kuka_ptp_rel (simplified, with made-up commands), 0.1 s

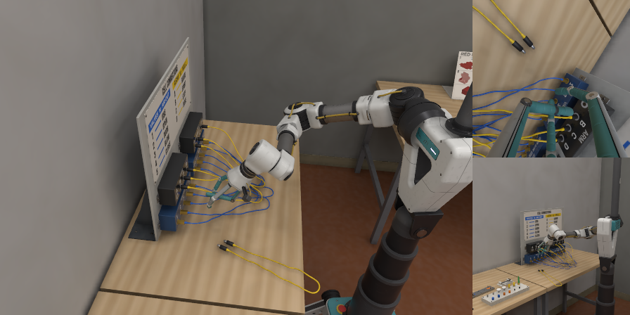R joints 62 35 -76 112 34 -94 86, 655 -129 138, 53 -14 -84, 81 -22 55, 35, tips 0 41 169, 14 8 200, -14 8 199. Torso joints 449. Base. Camera 662 789 1052, -7 -79 -61, -100 7 3

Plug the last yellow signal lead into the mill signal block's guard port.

PTP_REL {A1 -0.96, A2 -1.73, A3 -0.90, A4 0.74, A5 -0.85, A6 -2.41, A7 3.33}
GRIP(35.4)
